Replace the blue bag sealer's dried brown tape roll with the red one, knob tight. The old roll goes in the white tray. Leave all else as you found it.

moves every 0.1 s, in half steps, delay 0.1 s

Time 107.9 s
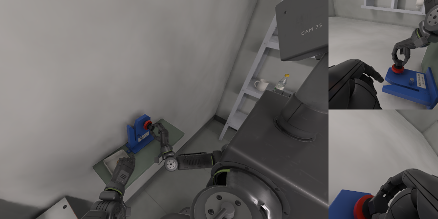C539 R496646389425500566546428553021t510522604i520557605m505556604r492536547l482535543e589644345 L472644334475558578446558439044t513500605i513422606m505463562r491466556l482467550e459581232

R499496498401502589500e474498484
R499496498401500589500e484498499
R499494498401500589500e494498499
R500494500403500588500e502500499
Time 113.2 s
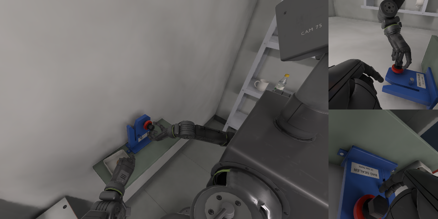C539 R496645388425499566468588464050t513508604i520570605m505571605r492534555l482532550e607639369 L472644334475558577446558439044t513500605i513422606m505463562r491466556l482467550e459581232

R502498499597502412500t500503500e419524423
R502498496594502415500t500508499i499495500m500495500r500500498l500501499e432530375
R503502493578502426500t500504500i500495500r499500500l500500501e450524376
R504502495560502443500t500509500i500490500m500491500r500500501l500500501e466512409
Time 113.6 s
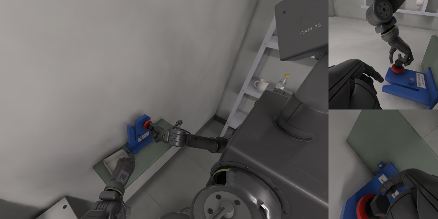C539 R496645389424499565519595524042t513513604i520567605m505568605r492534555l482533549e593642359 L472644334475558577446558439044t513500605i513422606m505463562r491466556l482467550e459581232

R503504498536502465500t500510500i500488500m500489500r500500501l500500501
Rt500510500i500489500m500489500
Rt500499500i500499499m500501500
Rt501507498i499497498m500499499r500500498l500500498
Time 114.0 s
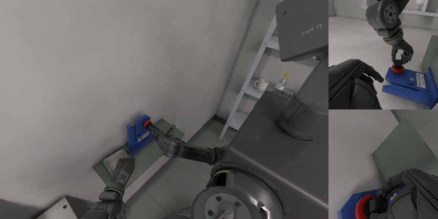C539 R496645388425501566543577548025t513521605i520558606m505558606r492534556l482533550e589643348 L472644334475558577446558439044t513500605i513422606m505463562r491466556l482467550e459581232

Rt502515495i499494497m500496497
Rt502517495i499492498m500493498r500500497l501500498
Rt501517495i499489498m500491497l501500498
R503500500491500509500r500500498
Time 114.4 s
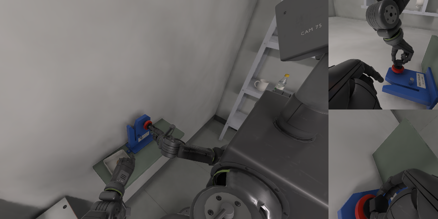C539 R496645388425501566543577548024t513523604i520559605m506559605r492534554l482533548e589643348 L472644334475558578446558439044t513500605i513422606m505463562r491466556l482467550e459581232

R503500500476500524500r500500498l500500498
R502500499452500543500t501517495r500500498l500500498
R503500500428500565500
R503498500413500578500r500500498l500501498e548500530
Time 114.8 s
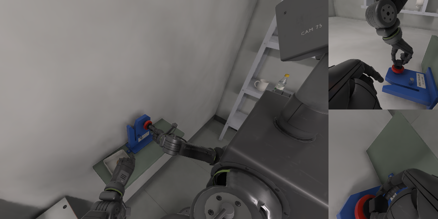C539 R496645388425500566532587537023t513522604i521557605m506558605r492534551l482533546e590644347 L472644334475558578446558439044t513500605i513422606m505463562r491466556l482467550e459581232

R503498500406500585500e564494567
R502500499403500588500
R502500499400498587500t501518494m499493498r500501498l500501499
R502498499403498588500
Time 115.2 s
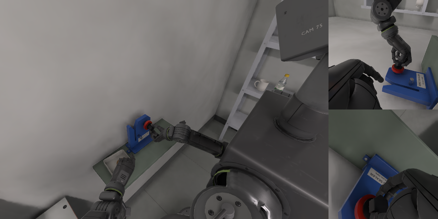C539 R496645388425500566478594475023t513521604i521557605m506558604r492534549l482534544e603643354 L472644334475558578446558439044t513500605i513422606m505463562r491466556l482467550e459581233

R500498497403498588500
R500498497403500588500e562484530
R500498497403500588500
R500498497403500588500i498493498m500495498r500501499l500500499
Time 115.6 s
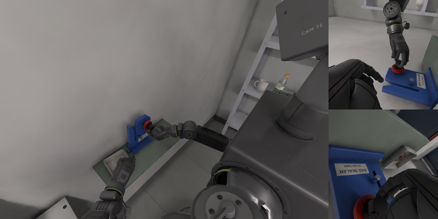C539 R496645388425500566443550435023t513520604i521556605m505557604r492534548l482535544e612641357 L472644334475558577446558439044t513500605i513422606m505463562r491466556l482467550e459581233

R501500502403500588500
R503506505402502586500i499495498m500498499
R505506504402500586500t504521494i499496499m500499500r499501499
R502504499404498587500t506520494i499494498m500497499
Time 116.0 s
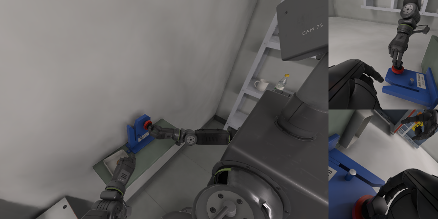C539 R496645388426500567436471429021t510521604i520555605m505554603r492535547l482535543e616634376 L473644335475558577446558439044t513500605i513422606m505463562r491466556l482467550e459581232

R499502498405498588500t507518495m500495498
R498502497404500587500i499492498m500494498
R497502495403500588500
R497500495403500588500e426538405
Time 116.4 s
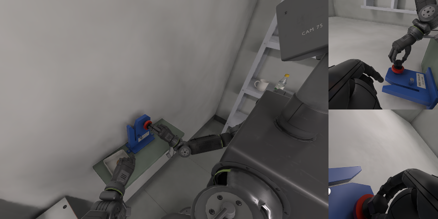C539 R496645389425500567476407474021t511522604i520557605m505555603r491536547l482535543e603639370 L473644334475558577446558439044t513500605i513422606m505463562r491466556l482467550e459582232

R497500495403500588500e430532390
R495498493404500587500e434524385
R495498493404500587500e441514388
R497498495403502588500e447506403
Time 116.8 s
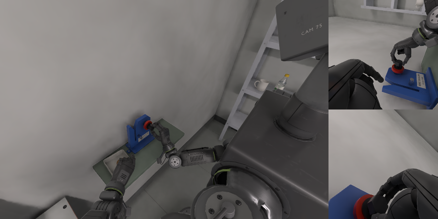C539 R496645389425501566522406526021t511522604i520556605m505555603r491536547l482535543e594643356 L472644334475558577446558439044t513500605i513422606m505463562r491466556l482467550e459581232

R497496495403502588500t507519494e457500432
R498496497403500588500e468496469
R498494497404500589500e479496495
R498494497413500581500e487498502
